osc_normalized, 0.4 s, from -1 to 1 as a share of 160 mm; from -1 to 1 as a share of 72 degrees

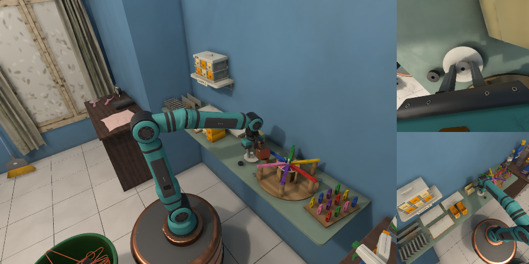R 479 225 883, 0 0 -100, 87 50 0, 30. Base. Camera 455 -783 1718, -22 81 -55, 98 19 -11

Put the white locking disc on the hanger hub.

[0.027, -0.098, 0.624, 0.000, 0.000, 0.000, 1.00, 0.000, 0.000, 0.000]
